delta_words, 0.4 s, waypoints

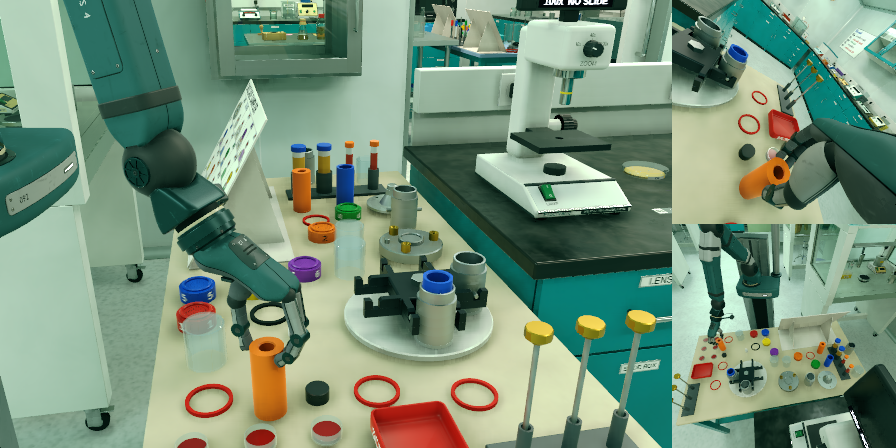R -75 390 572, 0 100 0, 92 0 -40, 36, tips 15 18 125, 21 70 126, 4 68 126. Base. Camera 485, 0 39 92, 100 0 0

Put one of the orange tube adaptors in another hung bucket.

R right 6 up 24 away 5 ccw 1 close 17t501516497i499490497m501497498 B500500500
